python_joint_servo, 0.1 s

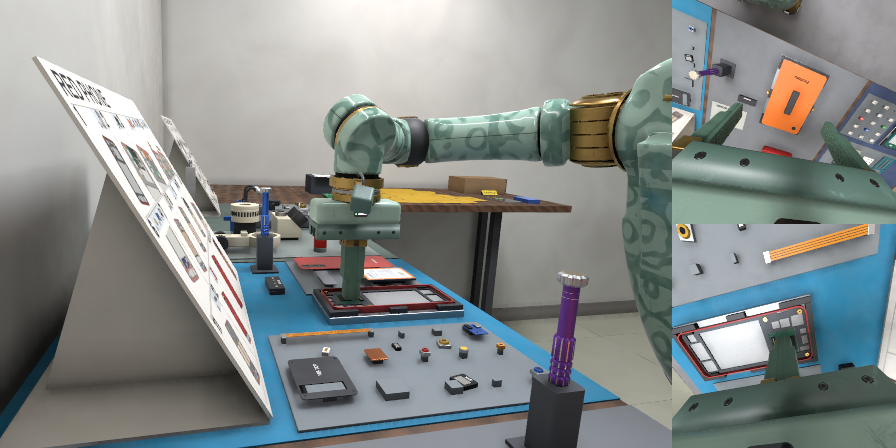R joints 98 56 -80 108 -132 113 -67, 535 -277 24, 0 1 -100, 99 -14 0, 0. L joints 138 44 -95 97 159 -128 101, 534 225 235, 0 0 -100, 0 100 0, 110. Torso joints 144. Base. Camera 807 268 221, -40 -90 -18, -91 40 5
right.servo_j([1.714, 0.978, -1.400, 1.884, -2.310, 1.967, -1.175])
right.gripper.move(0.000)
left.servo_j([2.407, 0.766, -1.656, 1.697, 2.769, -2.238, 1.760])
left.gripper.move(0.110)
torso.move(0.144)
base.move(0.000, 0.000, 0.000)

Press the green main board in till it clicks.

right.servo_j([1.689, 0.977, -1.405, 1.876, -2.315, 1.942, -1.168])
left.servo_j([2.405, 0.760, -1.656, 1.689, 2.769, -2.240, 1.758])
